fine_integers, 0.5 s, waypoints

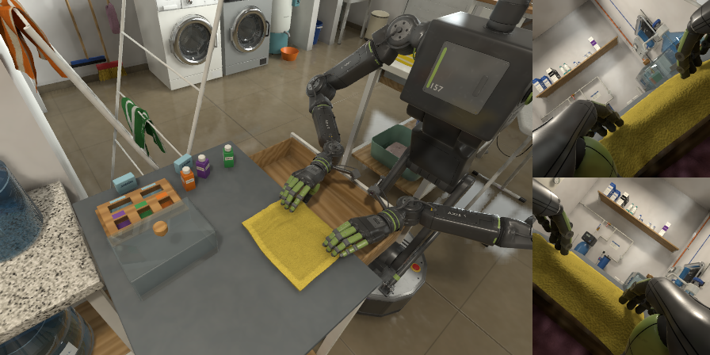R 531 -114 834, 67 15 -72, 71 16 69, 76, tips 15 1 124, 21 92 125, 4 92 125, -12 92 121, -28 94 108. L 541 49 837, 69 -15 -71, -69 16 -71, 76, tips 15 -1 124, 21 -92 125, 4 -92 125, -13 -93 122, -28 -94 107. Base. Camera 982 241 1495, -48 -53 -70, -78 62 6
53149,-11421,83362,15938,19913,8010,7604,1489,124,12423,2108,9219,12526,358,9237,12507,-1229,9239,12133,-2786,9381,10751,54091,4904,83664,-15735,19745,-8134,7590,1512,-130,12434,2103,-9196,12547,416,-9243,12529,-1262,-9267,12167,-2781,-9432,10733,0,0,0

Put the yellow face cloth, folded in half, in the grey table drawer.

54263,-11394,83891,16035,20001,7853,7645,1513,163,12419,2096,9258,12536,415,9304,12513,-1231,9230,12132,-2773,9403,10783,54199,4857,83944,-15734,19744,-8132,7582,1531,-98,12448,2098,-9211,12545,418,-9195,12531,-1257,-9284,12166,-2775,-9447,10744,19,0,-2
